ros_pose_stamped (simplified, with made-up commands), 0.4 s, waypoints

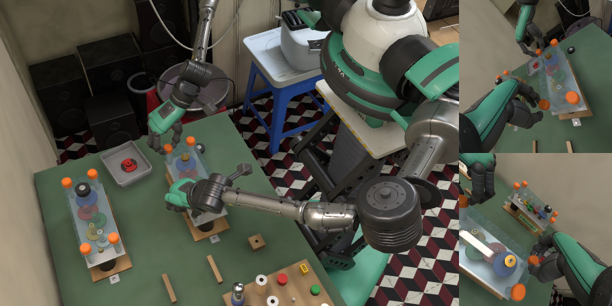R 490 -167 142, 1 1 -100, 99 13 1, 16, tips 15 33 123, 23 64 125, 6 64 125, -10 40 61, -21 40 56. L 508 43 143, 4 -1 -100, -32 95 -2, 13, tips 15 -32 125, 24 -60 125, 6 -61 125, -10 -40 66, -22 -40 59. Base. Camera 664 627 1085, -26 -58 -77, -91 41 0
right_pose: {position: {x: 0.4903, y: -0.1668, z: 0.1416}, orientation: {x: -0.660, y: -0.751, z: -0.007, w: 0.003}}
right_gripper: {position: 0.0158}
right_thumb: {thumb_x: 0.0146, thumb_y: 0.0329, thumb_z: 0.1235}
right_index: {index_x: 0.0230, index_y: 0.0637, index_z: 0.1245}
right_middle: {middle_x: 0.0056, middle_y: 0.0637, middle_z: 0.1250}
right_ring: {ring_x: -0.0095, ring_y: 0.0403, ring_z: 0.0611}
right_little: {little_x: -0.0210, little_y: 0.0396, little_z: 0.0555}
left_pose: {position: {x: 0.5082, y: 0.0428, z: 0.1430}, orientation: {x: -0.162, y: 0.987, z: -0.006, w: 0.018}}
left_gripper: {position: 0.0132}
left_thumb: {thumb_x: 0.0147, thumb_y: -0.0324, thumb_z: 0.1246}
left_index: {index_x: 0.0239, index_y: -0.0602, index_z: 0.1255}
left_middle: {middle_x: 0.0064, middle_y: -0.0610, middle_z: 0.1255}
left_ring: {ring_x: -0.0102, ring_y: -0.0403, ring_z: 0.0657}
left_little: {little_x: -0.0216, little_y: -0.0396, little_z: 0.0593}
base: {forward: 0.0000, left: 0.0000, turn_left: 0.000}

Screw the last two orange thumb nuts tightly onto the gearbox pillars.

right_pose: {position: {x: 0.4879, y: -0.1657, z: 0.1414}, orientation: {x: -0.695, y: -0.719, z: -0.006, w: 0.002}}
right_gripper: {position: 0.0005}
right_thumb: {thumb_x: 0.0167, thumb_y: 0.0532, thumb_z: 0.1165}
right_index: {index_x: 0.0221, index_y: 0.0548, index_z: 0.1217}
right_middle: {middle_x: 0.0059, middle_y: 0.0508, middle_z: 0.1202}
right_ring: {ring_x: -0.0097, ring_y: 0.0420, ring_z: 0.0579}
right_little: {little_x: -0.0209, little_y: 0.0411, little_z: 0.0529}
left_pose: {position: {x: 0.5008, y: 0.0439, z: 0.1422}, orientation: {x: -0.159, y: 0.987, z: -0.003, w: 0.011}}
left_gripper: {position: 0.0004}
left_thumb: {thumb_x: 0.0145, thumb_y: -0.0326, thumb_z: 0.1240}
left_index: {index_x: 0.0220, index_y: -0.0510, index_z: 0.1221}
left_middle: {middle_x: 0.0067, middle_y: -0.0609, middle_z: 0.1251}
left_ring: {ring_x: -0.0102, ring_y: -0.0402, ring_z: 0.0654}
left_little: {little_x: -0.0213, little_y: -0.0396, little_z: 0.0586}
base: {forward: 0.0002, left: -0.0001, turn_left: 0.000}
